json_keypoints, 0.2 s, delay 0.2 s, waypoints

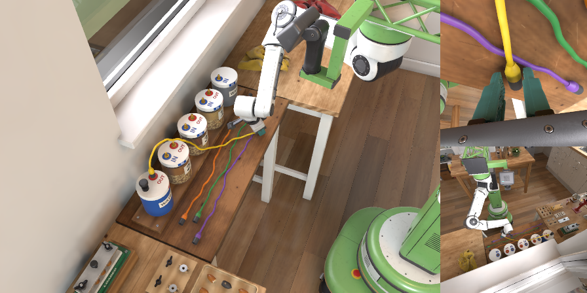R 667 67 822, -5 -40 -91, 88 -45 16, 27. Base. Camera 136 978 2041, 39 -48 -78, -81 -59 -5
{"arm": {"points": [672.5, 115.7, 931.9, 646.5, 78.1, 818.5, 687.5, 56.9, 825.8]}, "base": [0.0, 0.0, 0.000]}

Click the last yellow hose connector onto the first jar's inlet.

{"arm": {"points": [672.3, 114.3, 929.6, 658.3, 70.8, 818.2, 675.9, 61.7, 821.4]}, "base": [0.4, 0.1, 0.000]}
